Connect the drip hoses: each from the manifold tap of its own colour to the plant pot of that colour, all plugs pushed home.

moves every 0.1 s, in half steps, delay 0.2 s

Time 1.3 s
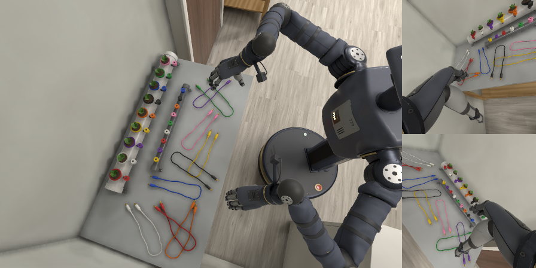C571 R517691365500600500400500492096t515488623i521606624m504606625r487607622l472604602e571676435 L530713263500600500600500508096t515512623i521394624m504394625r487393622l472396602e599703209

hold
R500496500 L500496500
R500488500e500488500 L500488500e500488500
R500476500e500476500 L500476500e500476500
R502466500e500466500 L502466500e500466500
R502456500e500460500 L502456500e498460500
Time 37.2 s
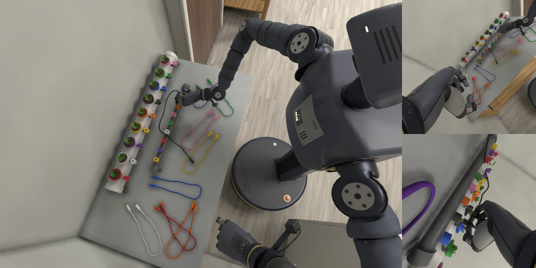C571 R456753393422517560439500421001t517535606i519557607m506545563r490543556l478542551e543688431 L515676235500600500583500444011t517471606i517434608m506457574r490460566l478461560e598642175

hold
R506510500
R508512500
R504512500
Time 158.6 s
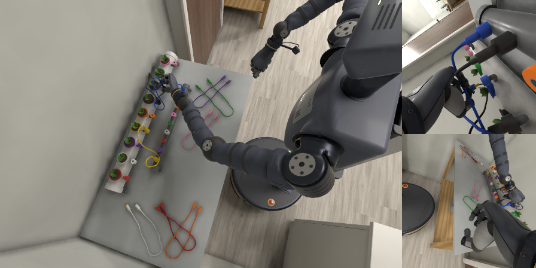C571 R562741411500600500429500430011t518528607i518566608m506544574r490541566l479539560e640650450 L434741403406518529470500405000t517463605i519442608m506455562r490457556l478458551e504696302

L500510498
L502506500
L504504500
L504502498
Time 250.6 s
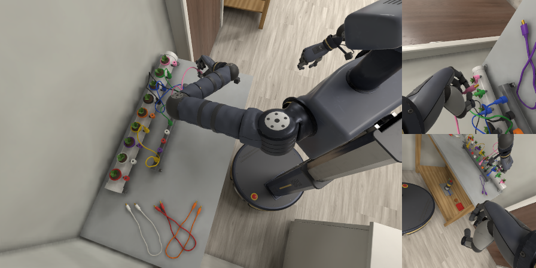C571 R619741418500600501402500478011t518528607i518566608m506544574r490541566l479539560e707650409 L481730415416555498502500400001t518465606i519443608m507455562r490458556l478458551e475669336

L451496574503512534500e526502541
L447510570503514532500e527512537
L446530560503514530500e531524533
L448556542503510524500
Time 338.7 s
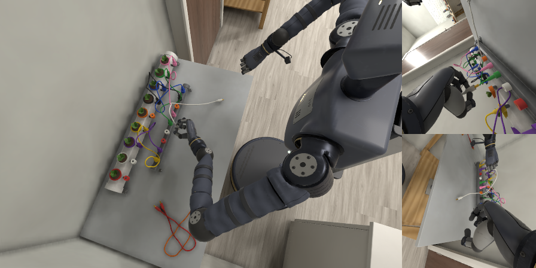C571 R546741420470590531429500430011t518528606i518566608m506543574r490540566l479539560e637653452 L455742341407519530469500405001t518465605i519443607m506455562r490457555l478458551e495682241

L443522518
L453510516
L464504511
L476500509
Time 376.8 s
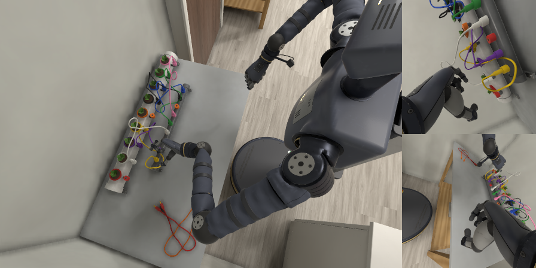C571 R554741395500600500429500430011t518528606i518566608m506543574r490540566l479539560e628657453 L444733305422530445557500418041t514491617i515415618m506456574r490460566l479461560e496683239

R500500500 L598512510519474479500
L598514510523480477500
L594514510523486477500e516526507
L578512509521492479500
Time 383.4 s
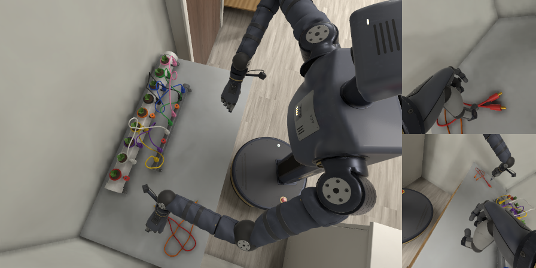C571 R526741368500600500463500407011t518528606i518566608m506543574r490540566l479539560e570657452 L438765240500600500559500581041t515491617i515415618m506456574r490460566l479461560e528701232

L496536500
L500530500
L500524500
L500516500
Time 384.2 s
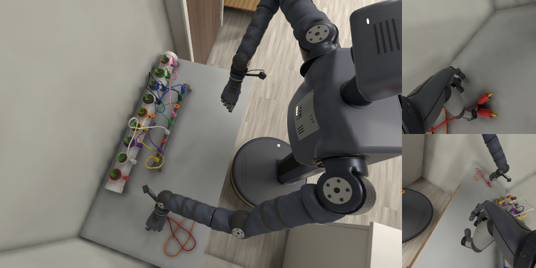C571 R526741369500600500463500407011t518528606i518566608m506543574r490540566l479539560e570657452 L436774239500600500558500581040t515491617i515415618m506456574r490460566l479461560e525701239

L481502473
L481502473
L483500475t500497497i500504494
L489490484t501488490i502512490
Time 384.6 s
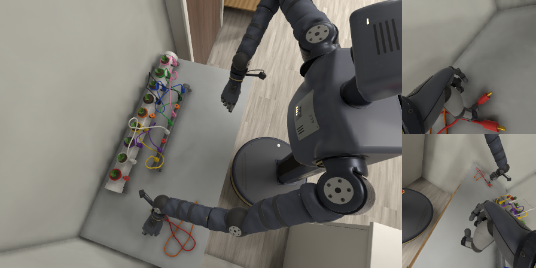C571 R526741369500600500463500407011t518528606i518566608m506543574r490540566l479539560e570657452 L432774234500600500558500582041t515492617i515415618m506456574r490460566l479461560e521698241

L496476498t501488490i502511491
L503462518t501490493i501510496
L505454532t501494498i501505499
L505460538t500499499i501507498m500500499r500500499l500500499e503498486
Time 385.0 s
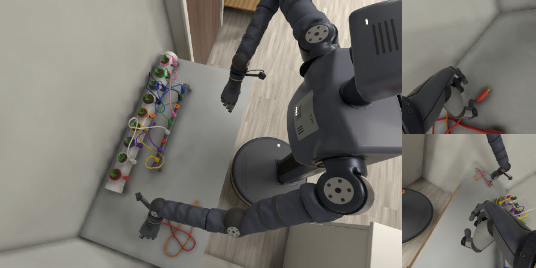C571 R526741368500600500463500407011t518528606i518566608m506543574r490540566l479539560e570657452 L431770233500600500558500582023t516480607i516427608m506456574r490460566l479461560e522697239

L503472534t500502500i500501500m499500500r499500500l501500500
L501480524t500499500m500501500
L501486514t500497499i500501500
Lt501490497i502509496m500500497r500500497l500499498
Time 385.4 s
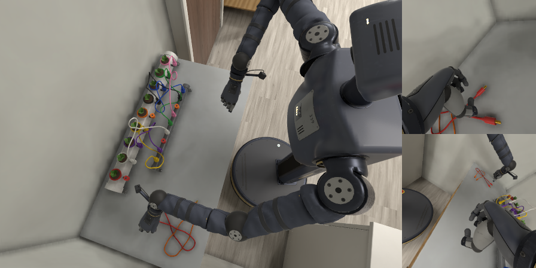C571 R526741369500600500463500407011t518528606i518566608m506543574r490540566l479539560e570657452 L431763240500600500558500582020t516479607i517431608m506456574r490460566l479461560e522697237

Lt501499500i500499500m500499500r501500500l500499500
Lt500501501
Lm500500502l500500501
hold
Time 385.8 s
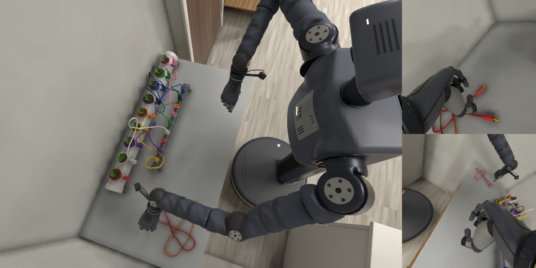C571 R526741368500600500463500407011t518528606i518566608m506543574r490540566l479539560e570657452 L432762241500600500558500582015t517474606i517432607m506456573r490460566l479460559e522697237

L502500496 B500500498
R502500502 L506500492 B500500494
R504500506500502500500 L506500488500498500500 B500500490
R508500510500504500500 L507500486 B500500486
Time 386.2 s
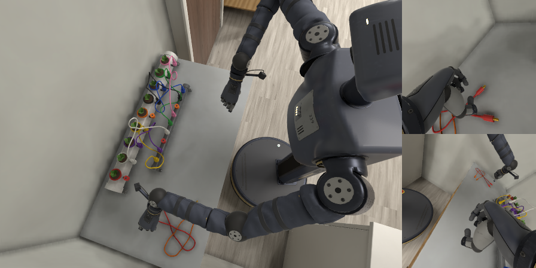C571 R527741369500600500462500407011t518528606i518566608m506543574r490540566l479539560e571657452 L431762241500600500558500581017t517475606i517430608m506456574r491460566l479460560e522697237

R508500510500504500500 L509498482500496500500 B500500483
R506500508500504500500 L511498476500496500500 B500500480
R506500506 L513500467500494500500 B500500479
R504500506 L516500459500494500500 B500500478
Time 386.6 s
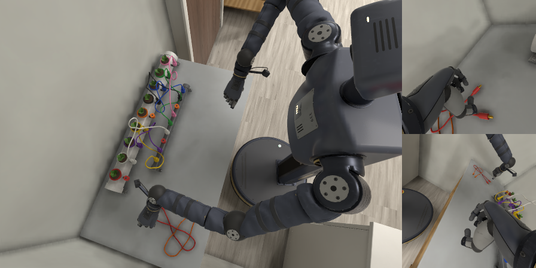C571 R531741374500600500455500410011t518528606i518566608m506543574r490540566l479539560e580656454 L430762245500600500560500580017t517475606i517430608m506456574r491460566l479460560e520698238

L518500455500492500500 B500500479
L518500455500492500500 B500500480
L518500455500492500500 B500500482
R498500496 L518500455500494500500 B500500484
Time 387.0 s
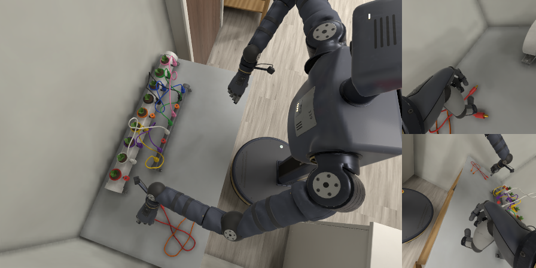C571 R535741380500600500450500414011t518528606i518566608m506543574r490540566l479539560e590656455 L429762247500600500561500579017t517475606i517430608m506456574r491460566l479460560e518699237

R496500494 L516500459502494500500 B500500487
R494498494500498500500 L515500465500494500500 B500500491
R492498492500496500500 L511500472500494500500
R492500492500496500500 L511502476
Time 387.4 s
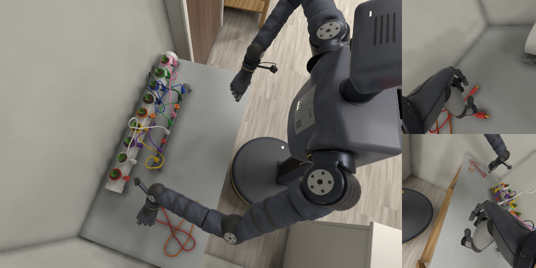C571 R537741381500600500447500415011t518528606i518566608m506543574r490540566l479539560e594656456 L430762245500600500560500580017t517475606i517430608m506456574r491460566l479460560e519699234

R494502492500496500500 L509500480500496500500
R496500494 L505498486
L502500494
hold
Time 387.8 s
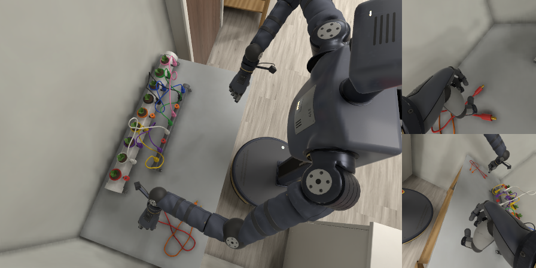C571 R536741380500600500449500414011t518528606i518566608m506543574r490540566l479539560e592657456 L431762241500600500558500581017t517475606i517430608m506456574r491460566l479460560e520699231

R500500500 L500500500
hold
hold
L500502500500498500500t500499500i500501500
L498512496500486500500t500498499i500502499
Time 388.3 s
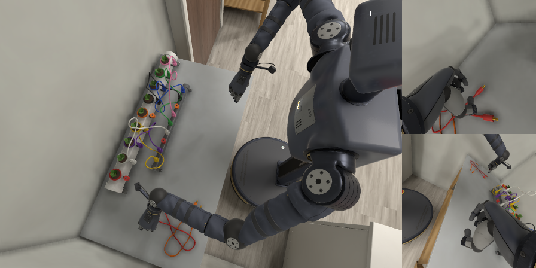C571 R535741380500600500449500414011t518528606i518566608m506543574r490540566l479539560e592657456 L431762241500600500558500581017t517475606i517430608m506456574r491460566l479460560e520699231

L496522494500472500500t501492497i501508497m500500498r500500498l500500498
L494528494500466500500t500498500i500502500m500500499r499500500l500501500
L494530496500468500500t501493498i501507498m500500498r500500498l500500499
L496536498500480500500t500501502i500499502m500500501r500500501l500500501
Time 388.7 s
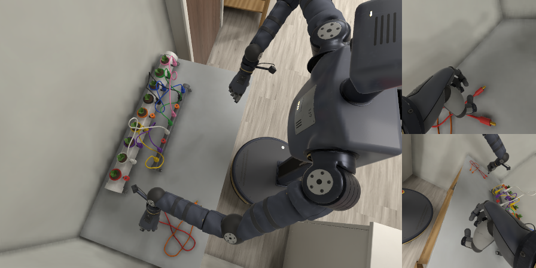C571 R536741380500600500449500414011t518528606i518566608m506543574r490540566l479539560e592657456 L431766240500600500544500590009t517470605i518435606m506457573r490460565l478461559e517700237

L500542500t501498499i501505499m500500501r500500499l501500500
L502536498t500503502i499497502m500500502r500500501l501500501
L502528500
L500520500i499497501
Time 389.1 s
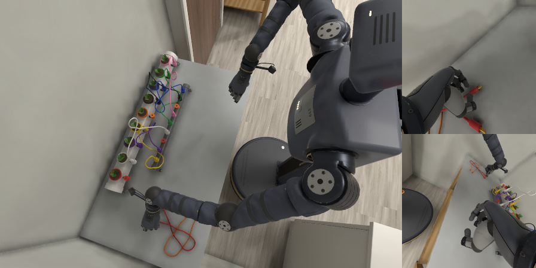C571 R536741380500600500449500414011t518528606i518566608m506543574r490540566l479539560e592657456 L430774240500600500536500593007t518469605i518438607m506457574r490460565l479461559e514699245

L500514500t500501500
hold
L500502500
Lt500496500i501504500
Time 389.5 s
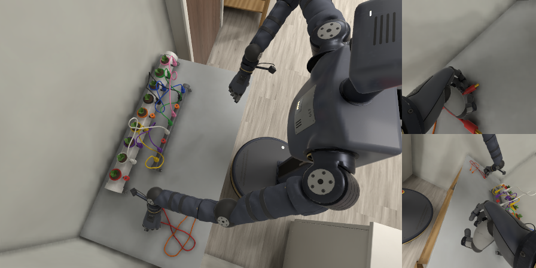C571 R536741380500600500449500414011t518528606i518566608m506543574r490540566l479539560e592657456 L430777240500600500536500593010t518471606i517435607m506457574r490460566l479461560e514699247

Lt500495500
Li501504500
Li500504501
Li500504501
Lt500499500i500504500
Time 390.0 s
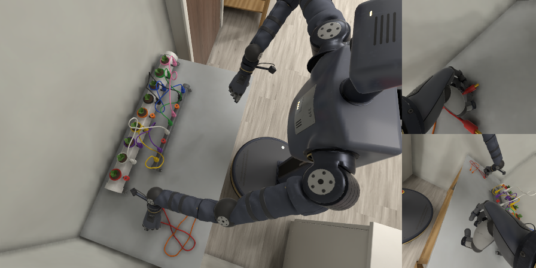C571 R536741380500600500449500414011t518528606i518566608m506543574r490540566l479539560e592657456 L430777240500600500536500593004t518467606i519439607m506457574r490460566l479461560e514699247

Lt500499498i500503498
Lt501491495i502509495m500500497r500500498l500500498
Lt502484491i503514491r500500497
Lt502483491i503515491m500500497l500500497
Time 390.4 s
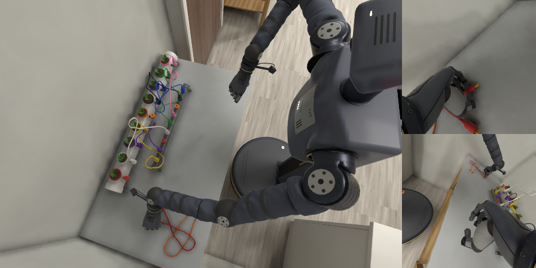C571 R536741380500600500449500414011t518528606i518566608m506543574r490540566l479539560e592657456 L430777239500600500536500593002t517467606i518441607m506457574r490460566l479461559e514699247

Lt502482491i503516491m500500497r500500497
Lt502483491m500500497r500500497l501499498
Lm500500497r500500497l501499498
Lm500500497r500500497l500499498
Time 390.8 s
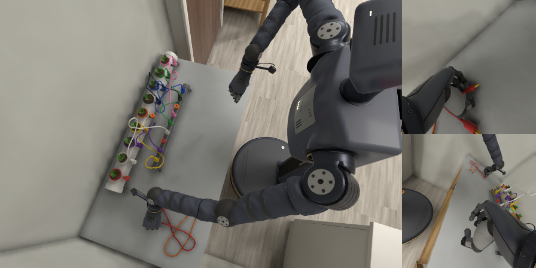C571 R536741380500600500449500414011t518528606i518566608m506543574r490540566l479539560e592657456 L430777240500600500536500593000t517464605i519443607m506457570r490460562l479461556e514699247

hold
L500498500m500500497r500499497l500500498
L500490500
L500478500i504516490m500500497l500499498
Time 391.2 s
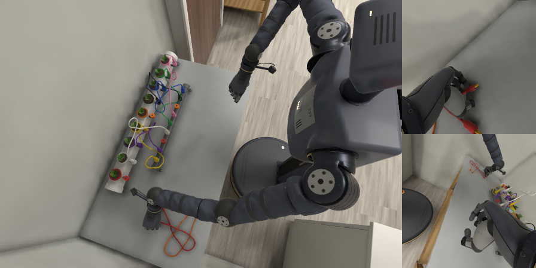C571 R536741380500600500449500414011t518528606i518566608m506543574r490540566l479539560e592657456 L430777240500600500536500593000t517464605i519443607m506457567r491460559l479460554e514699247

L502464498500508498500
L506454500498516496500m500499498r499499499l500499499
L510444500498524496500
L516440499498532494500
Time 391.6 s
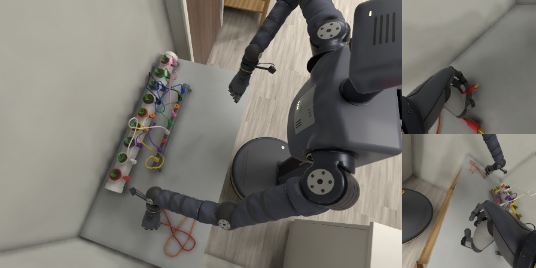C571 R535741380500600500449500414011t518528606i518566608m506543574r490540566l479539560e592657456 L431772239501600500539500592000t517464605i518443607m506457563r491459557l478459552e516700241

L520438499496536492500m500499500r500499499l500500499e523486431
L524440501496538492500
L528442501496536492500
L532442501494536492500
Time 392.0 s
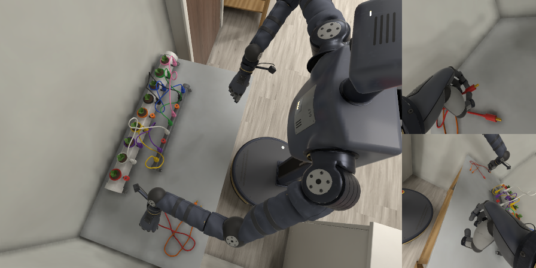C571 R536741380500600500449500414011t518528606i518566608m506543574r490540566l479539560e592657456 L434759240504600496560501580000t517464605i518443607m506455563r490458556l478458551e521698227

L532440503494536494500
L532440503492536492500
L532438503492534492500
L530436503492534492500
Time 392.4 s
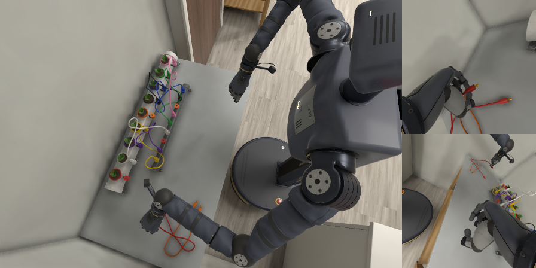C571 R536741380500600500449500414011t518528606i518566608m506543574r490540566l479539560e592657456 L441746240507599490579501561001t517464605i518443607m506455563r490457556l478458551e527693215

L528434501490534494500
L528430501488534494500e510458460
L528428501488534494500e509454462
L526428503488534494500
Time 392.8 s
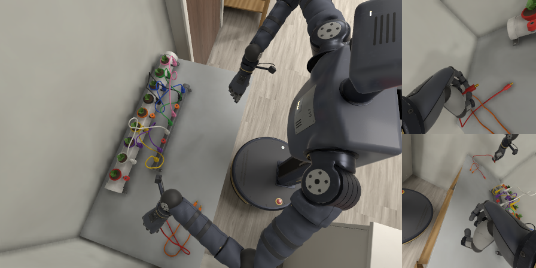C571 R536741380500600500449500414011t518528606i518566608m506543574r490540566l479539560e592657456 L448732240508598480592501539001t517464605i518443607m506455563r490457556l478458551e530686206

L526428503486534495500
L526424501484534497500
L524422501482532499500
L522420503482532499500
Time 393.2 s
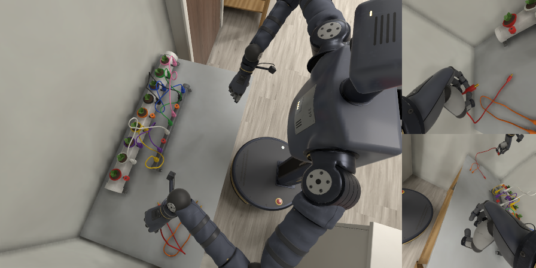C571 R536741380500600500449500414011t518528606i518566608m506543574r490540566l479539560e592657456 L453717240505595468599500515001t517464605i518443607m506455563r490457556l478458551e532677200

L520418503482532499500
L518414501482530501500
L516412501480530503500
L514412501478530503500
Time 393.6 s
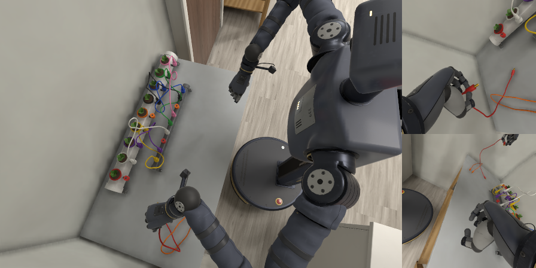C571 R536741380500600500449500414011t518528606i518566608m506543574r490540566l479539560e592657456 L458699240495589456600500490001t517464605i518443607m506455563r490457556l478458551e533669196

L512410502478528505500
L510408502476528507500
L510406502476526509500
L508406502476526509500
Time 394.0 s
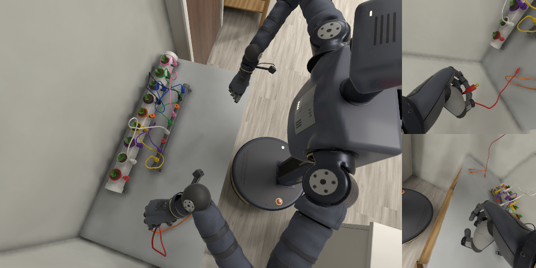C571 R536741380500600500449500414011t518528606i518566608m506543574r490540566l479539560e592657456 L460680240482581444595500469001t517464605i518443607m506455563r490457556l478458551e532663194

L506404502474524511500
L504406500474522513500
L502418500478518513500e494476498
L502436500484514511500e494478502
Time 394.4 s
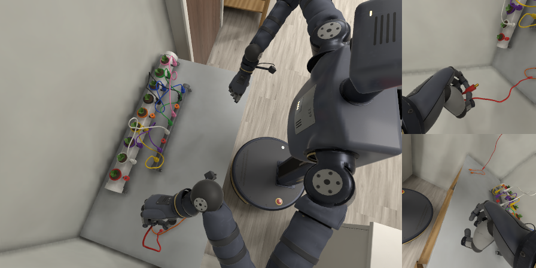C571 R536741380500600500449500414011t518528606i518566608m506543574r490540566l479539560e592657456 L461659240465568435588500452001t517464605i518443607m506455563r490457556l478458551e530657194

L502454500490508506500e492486504
L500470500494504504500
L500484500
hold
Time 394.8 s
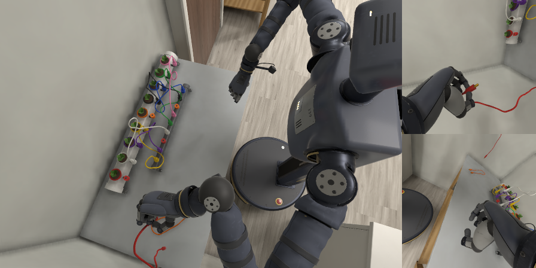C571 R536741380500600500449500414011t518528606i518566608m506543574r490540566l479539560e592657456 L461646240455558432583500444001t517464605i518443607m506455563r490457556l478458551e529654195

hold
hold
hold
hold
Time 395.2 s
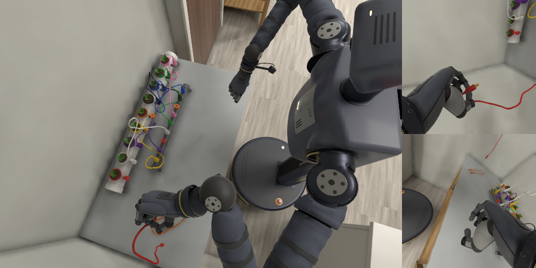C571 R536741380500600500449500414011t518528606i518566608m506543574r490540566l479539560e592657456 L461644240454557432583500444001t517464605i518443607m506455563r490457556l478458551e529654195

Lt504484491i504517489
hold
hold
hold
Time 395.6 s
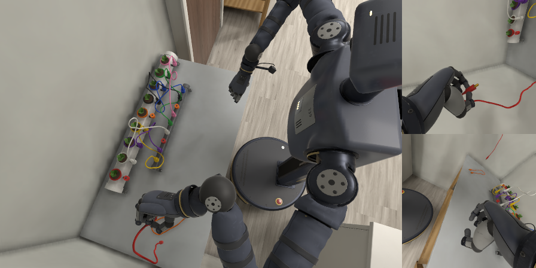C571 R536741380500600500449500414011t518528606i518566608m506543574r490540566l479539560e592657456 L461644240454557432583500444001t518464605i519443607m506455563r490457556l478458551e529654195

hold
hold
hold
hold
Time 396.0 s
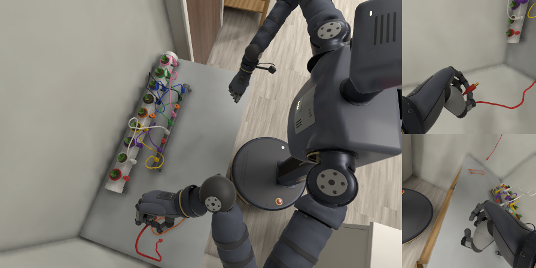C571 R536741380500600500449500414011t518528606i518566608m506543574r490540566l479539560e592657456 L461644240454557432583500444001t519465605i519443607m506455563r490457556l478458551e529654195

hold
hold
hold
hold
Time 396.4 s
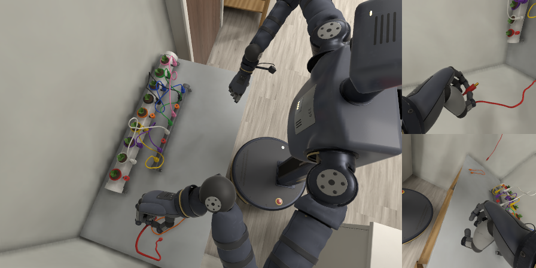C571 R536741380500600500449500414011t518528606i518566608m506543574r490540566l479539560e592657456 L461644240454557432583500444001t519465605i519443607m506455563r490457556l478458551e529654195

hold
hold
Lt501483491
hold
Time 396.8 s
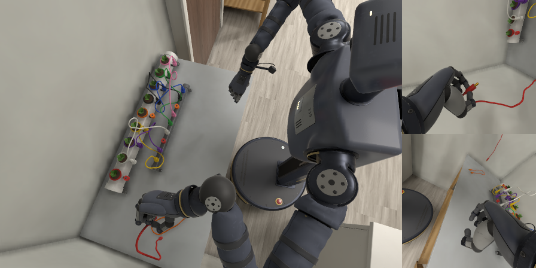C571 R536741380500600500449500414011t518528606i518566608m506543574r490540566l479539560e592657456 L461644239454557432583500444001t519465605i519443607m506455563r490457556l478458551e529654195

hold
hold
hold
hold
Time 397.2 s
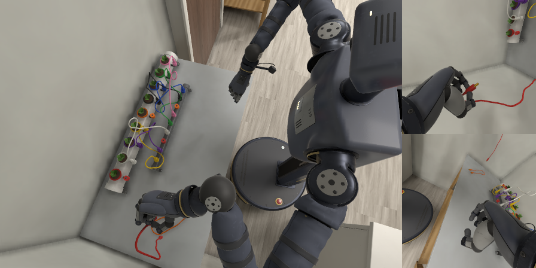C571 R536741380500600500449500414011t518528606i518566608m506543574r490540566l479539560e592657456 L461644239454557432583500444001t518465605i519443607m506455563r490457556l478458551e529654195

hold
hold
hold
hold
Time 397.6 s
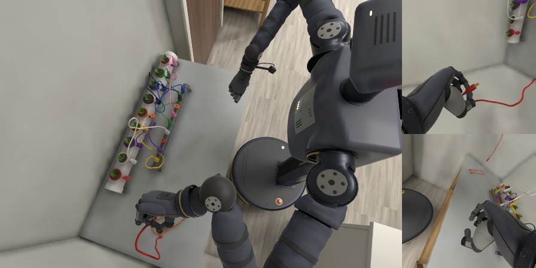C571 R536741380500600500449500414011t518528606i518566608m506543574r490540566l479539560e592657456 L461644239454557432583500444001t518465605i519443607m506455563r490457556l478458551e529654195

hold
hold
hold
hold
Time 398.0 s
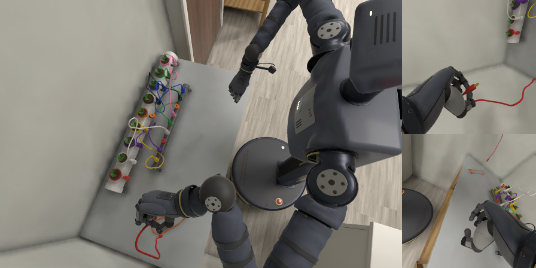C571 R536741380500600500449500414011t518528606i518566608m506543574r490540566l479539560e592657456 L461644239454557432583500444001t518465605i519443607m506455563r490457556l478458551e529654195

hold
hold
hold
hold
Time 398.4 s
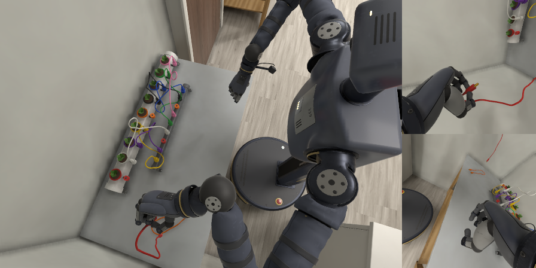C571 R536741380500600500449500414011t518528606i518566608m506543574r490540566l479539560e592657456 L461644239454557432583500444001t518465605i519443607m506455563r490457556l478458551e529654195

hold
hold
L513502522500498500500
L528504541498494500500
L532504547498490502500
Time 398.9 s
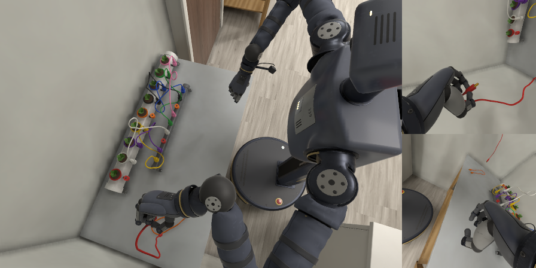C571 R536741380500600500449500414011t518528606i518566608m506543574r490540566l479539560e592657456 L461644240454557432583500444001t518465605i519443607m506455563r490457556l478458551e527654196

L528504543498490502500e459492534
L528504541498490500500e467468525
Re500500500 L528504541498490500500e479434515
L528506541498492500500e490404510
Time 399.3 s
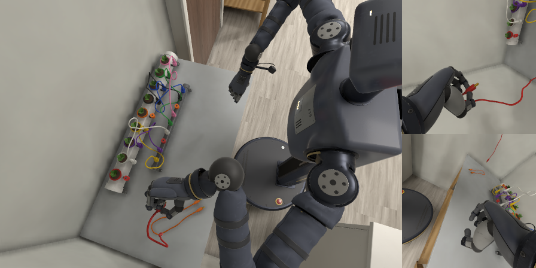C571 R535741380500600500449500414011t518528606i518566608m506543574r490540566l479539560e592657456 L467646249458556429586500450001t518465605i519443607m506455563r490457556l478458551e519652203

L530508541498492500500e496392512
L532508543500492500500e497392522
L530508543500492500500e497394532
L534512549498492500500e492390554
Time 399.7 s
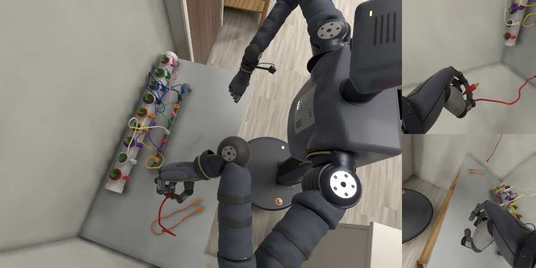C571 R536741380500600500449500414011t518528606i518566608m506543574r490540566l479539560e592657456 L474647258462555425589500455001t518465605i519443607m506455563r490457556l478458551e517631206

L547518566496490502500e485376589
L557524580496492502500e483378621
L561532586494494502500e481398637
L559542584494498502500t501484491i504517488e486420647
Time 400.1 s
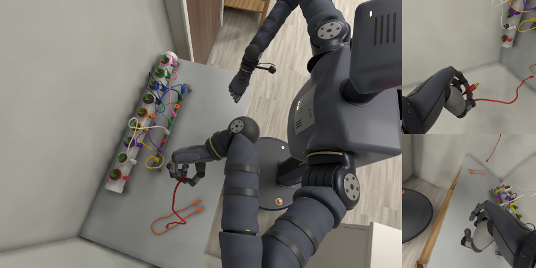C571 R535741379500600500449500414011t518528606i518566608m506543574r490540566l479539560e592657456 L482650270467552422592500461001t518465605i519443607m506455563r490457556l478458551e514606224

L553558574494502502500e494438650
L540574559496508502500e503454646
L523590537496512502500e499484628
L507602520494516502500e478524605
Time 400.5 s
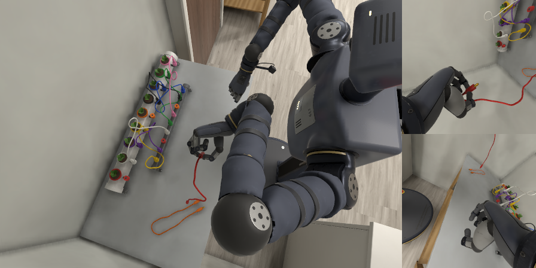C571 R536741380500600500449500414011t518528606i518566608m506543574r490540566l479539560e592657456 L494660287465548419592500461001t518465605i519443607m506455563r490457556l478458551e512592256

L489606514494520502500e461556584
L473604517494524502500e454576564
L461598523494528504500e458580550
L455590532494532504500e470572543
